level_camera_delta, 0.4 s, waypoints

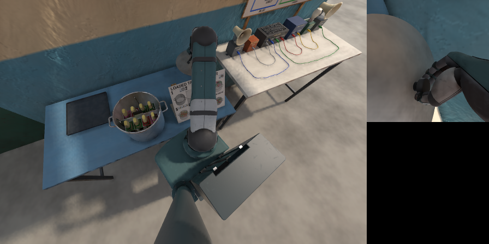R 88 684 872, 42 87 27, -54 0 84, 30, tips 16 21 124, 21 66 125, 4 64 125. Base. Head -36 66. Camera 890, 0 91 41, 100 0 0

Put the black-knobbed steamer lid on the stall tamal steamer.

R459410478501499499486t501523494i499484495m500494498 B500500500 E500500
